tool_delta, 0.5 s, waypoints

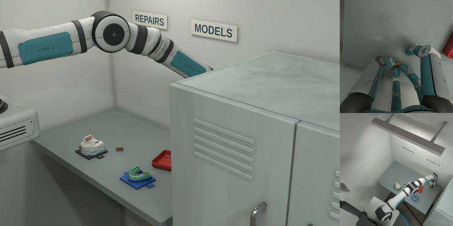R 140 680 1287, 0 100 0, -27 0 96, 12, tips 0 -12 146, 43 -14 147, 9 12 147, -9 13 147, -43 -14 147. Base. Camera 695, -1 37 93, 100 2 0

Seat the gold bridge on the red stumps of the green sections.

R500500499500501500491t500500500i500500501m496494498r503495499l500500500 B500500500
